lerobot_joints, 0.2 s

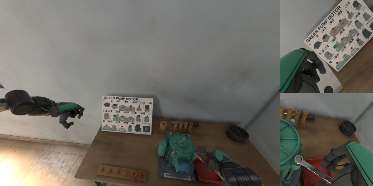R joints -28 16 2 135 -8 -74 50, 339 -286 213, 11 10 -99, 79 -61 3, 24, tips 15 28 124, 24 67 126, 6 67 125, -10 40 66, -21 39 59. L joints 33 105 -46 128 78 -38 25, 388 350 371, 0 0 -100, -98 21 0, 15, tips 17 -26 106, 18 -68 108, 6 -44 74, -10 -40 66, -21 -39 59. Torso joints 436. Base. Camera 89 10 755, 83 9 -55, 11 -99 0
{"right_j1.pos": -27.8, "right_j2.pos": 15.7, "right_j3.pos": 2.3, "right_j4.pos": 134.6, "right_j5.pos": -7.6, "right_j6.pos": -73.7, "right_j7.pos": 50.3, "right_grip.pos": 25, "right_thumb_x.pos": 15.1, "right_thumb_y.pos": 27.6, "right_thumb_z.pos": 123.6, "right_index_x.pos": 23.6, "right_index_y.pos": 67.4, "right_index_z.pos": 125.6, "right_middle_x.pos": 6.3, "right_middle_y.pos": 66.8, "right_middle_z.pos": 124.5, "right_ring_x.pos": -10.0, "right_ring_y.pos": 40.0, "right_ring_z.pos": 65.7, "right_little_x.pos": -21.5, "right_little_y.pos": 39.0, "right_little_z.pos": 59.4, "left_j1.pos": 32.8, "left_j2.pos": 105.3, "left_j3.pos": -45.5, "left_j4.pos": 128.2, "left_j5.pos": 77.7, "left_j6.pos": -37.6, "left_j7.pos": 24.9, "left_grip.pos": 15, "left_thumb_x.pos": 17.3, "left_thumb_y.pos": -26.0, "left_thumb_z.pos": 106.3, "left_index_x.pos": 17.6, "left_index_y.pos": -67.9, "left_index_z.pos": 108.0, "left_middle_x.pos": 6.4, "left_middle_y.pos": -43.5, "left_middle_z.pos": 73.9, "left_ring_x.pos": -9.7, "left_ring_y.pos": -40.4, "left_ring_z.pos": 66.3, "left_little_x.pos": -20.9, "left_little_y.pos": -39.5, "left_little_z.pos": 59.3, "t1.pos": 436.1, "forward.pos": 0.0, "left.pos": 0.0, "turn_left.pos": 0.0}

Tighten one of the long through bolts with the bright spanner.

{"right_j1.pos": -27.9, "right_j2.pos": 15.7, "right_j3.pos": 2.3, "right_j4.pos": 134.5, "right_j5.pos": -7.6, "right_j6.pos": -73.6, "right_j7.pos": 50.3, "right_grip.pos": 28, "right_thumb_x.pos": 15.2, "right_thumb_y.pos": 26.4, "right_thumb_z.pos": 123.8, "right_index_x.pos": 23.5, "right_index_y.pos": 68.0, "right_index_z.pos": 125.1, "right_middle_x.pos": 6.8, "right_middle_y.pos": 68.1, "right_middle_z.pos": 124.7, "right_ring_x.pos": -9.8, "right_ring_y.pos": 40.0, "right_ring_z.pos": 65.5, "right_little_x.pos": -21.2, "right_little_y.pos": 38.8, "right_little_z.pos": 59.6, "left_j1.pos": 32.8, "left_j2.pos": 105.3, "left_j3.pos": -45.5, "left_j4.pos": 128.2, "left_j5.pos": 77.7, "left_j6.pos": -37.6, "left_j7.pos": 24.9, "left_grip.pos": 15, "left_thumb_x.pos": 17.3, "left_thumb_y.pos": -25.6, "left_thumb_z.pos": 107.1, "left_index_x.pos": 17.6, "left_index_y.pos": -67.9, "left_index_z.pos": 108.0, "left_middle_x.pos": 6.1, "left_middle_y.pos": -43.5, "left_middle_z.pos": 73.8, "left_ring_x.pos": -9.7, "left_ring_y.pos": -40.3, "left_ring_z.pos": 65.9, "left_little_x.pos": -20.6, "left_little_y.pos": -39.5, "left_little_z.pos": 59.5, "t1.pos": 436.1, "forward.pos": -0.1, "left.pos": 0.2, "turn_left.pos": 0.0}
